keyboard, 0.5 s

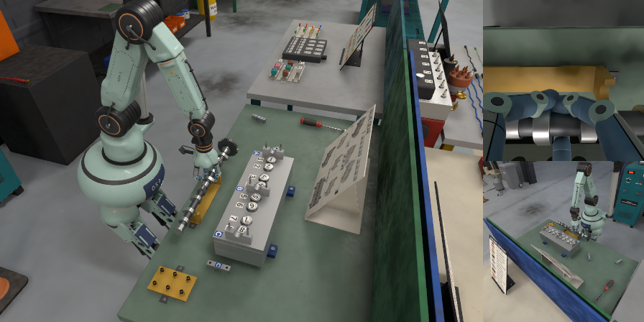R -146 867 885, -1 100 0, 76 1 65, 7, tips 0 -13 141, -4 -6 139, -14 5 146. Base. Camera 945, -1 66 75, 100 2 0

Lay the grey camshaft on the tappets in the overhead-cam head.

> d46 r47 s15 z10
